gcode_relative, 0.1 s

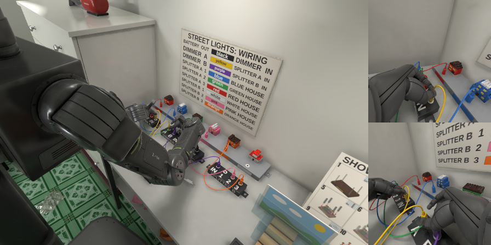R 563 -48 56, -19 73 -65, 96 27 3, 13, tips 13 21 104, 13 58 105, 6 37 62, -9 34 55, -18 33 50. L 579 71 71, 69 -27 -67, -34 -94 2, 0, tips 13 -33 103, 14 -45 105, 5 -37 58, -8 -34 52, -17 -33 47. Base. Camera -92 -499 701, 68 39 -62, 53 -85 5

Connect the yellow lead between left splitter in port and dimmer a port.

T1 G91 G1 X0.0 Y0.0 Z0.0 A0.0 B0.0 C0.0 S13.7
T2 G91 G1 X0.0 Y0.0 Z-1.5
T2 M100 (thumb) -0.5 2.1 1.0
T2 M100 (index) -0.6 -1.6 1.0
